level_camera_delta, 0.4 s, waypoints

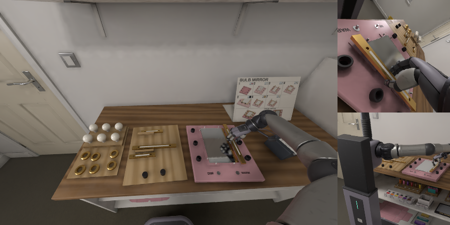R 358 547 353, -1 100 2, -100 -1 -4, 17, tips 13 24 105, 20 54 105, 5 53 106, -8 35 49. Base. Head -3 43. Camera 599, 0 68 73, 100 0 0

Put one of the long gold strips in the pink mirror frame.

R500507499502500500485t500504499i500498500m500498499r500499503 B500500500
